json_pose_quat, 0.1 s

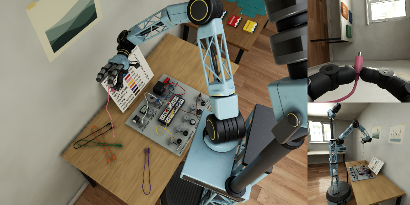R 614 -1 643, -15 97 -19, 15 21 97, 5, tips 0 -16 159, 30 95 176, 0 12 161, -30 95 176. Base. Camera 167 583 1657, 19 -49 -85, -93 -38 0
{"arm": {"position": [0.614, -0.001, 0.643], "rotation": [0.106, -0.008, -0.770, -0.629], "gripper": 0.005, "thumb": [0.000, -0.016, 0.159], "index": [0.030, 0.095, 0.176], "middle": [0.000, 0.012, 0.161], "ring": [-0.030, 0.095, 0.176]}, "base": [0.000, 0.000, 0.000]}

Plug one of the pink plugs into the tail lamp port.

{"arm": {"gripper": 0.000, "thumb": [0.000, 0.000, 0.148], "index": [0.030, 0.096, 0.176], "middle": [0.000, -0.013, 0.143]}}
